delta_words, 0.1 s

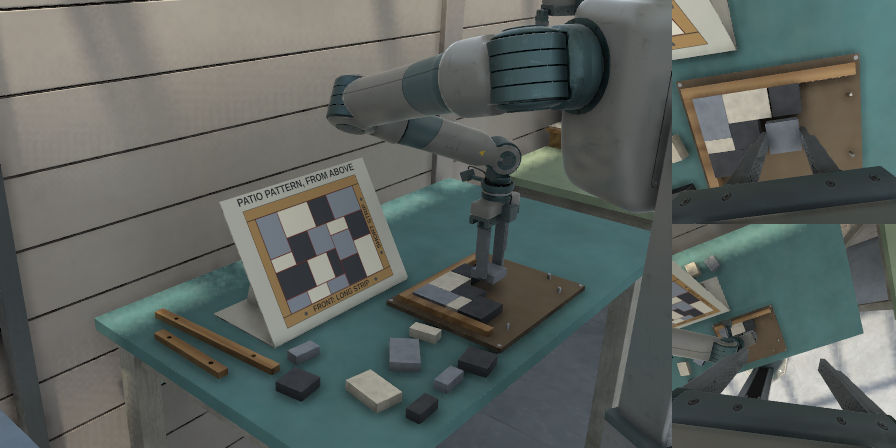R 497 270 1554, 0 100 0, 94 0 35, 128. L 347 684 1437, 0 100 0, 68 0 73, 57. Base. Camera 1628, 0 38 93, 100 -1 0

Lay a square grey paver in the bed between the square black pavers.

R right 0 L down 6 near 1 close 10 B500500500
